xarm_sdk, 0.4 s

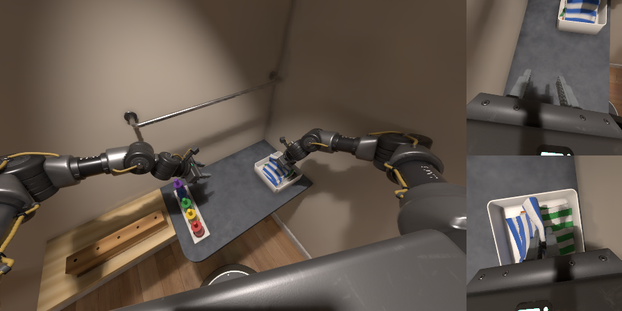R 606 -376 101, 43 1 -90, 38 -91 17, 9. L 551 27 206, 35 -55 -75, -92 -35 -18, 49. Base. Head -11 49. Camera 127 -16 773, 65 -13 -75, -20 -98 0
right.set_servo_cartesian([605.6, -375.7, 101.2, 169.4, -23.3, 27.2])
right.set_gripper_position(70)
left.set_servo_cartesian([551.4, 27.3, 206.1, -166.7, -39.2, -77.9])
left.set_gripper_position(381)
base.move(0.0, 0.0, 0.0)
head.move(-11.4, 48.8)

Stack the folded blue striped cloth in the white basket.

right.set_servo_cartesian([615.1, -402.0, 73.6, 168.6, -23.3, 27.5])
right.set_gripper_position(3)
left.set_servo_cartesian([551.2, 27.4, 206.4, -166.7, -39.2, -77.9])
base.move(-0.1, 0.0, 0.0)
